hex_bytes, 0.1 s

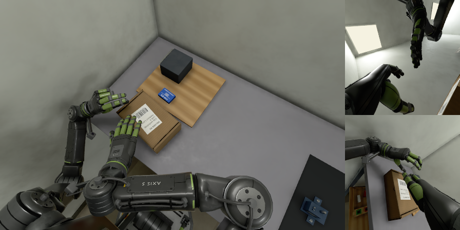R -171 565 114, 15 97 17, -15 -15 98, 29, tips 56 104 74, 27 143 97, 5 153 102, -17 145 97, -40 123 85. L -206 537 287, 93 11 34, -23 92 32, 80, tips 15 1 124, 24 -94 126, 6 -95 125, -10 -40 66, -21 -39 60. Base. Camera 710, -5 92 38, 100 5 0

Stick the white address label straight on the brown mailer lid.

done
